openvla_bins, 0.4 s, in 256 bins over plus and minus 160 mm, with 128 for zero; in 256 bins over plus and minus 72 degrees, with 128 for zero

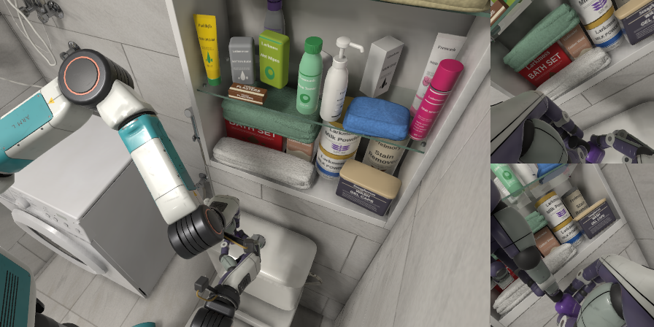R -26 184 788, -30 -50 81, 94 -28 17, 20, tips 16 32 122, 23 67 122, 6 68 122, -8 29 64, -17 31 57. L -31 149 756, 8 60 79, -21 79 -58, 6, tips 17 -36 121, 24 -59 122, 6 -56 122, -8 -29 64, -17 -31 57. Camera 1755, -6 -62 -78

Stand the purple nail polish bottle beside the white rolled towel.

127 128 128 128 128 128 16 128 128 128 128 128 128 128 128 128 128 128 128 128 128 128 128 128 128 124 102 93 11 127 140 132 129 122 130 128 122 131 128 128 129 128 128 128
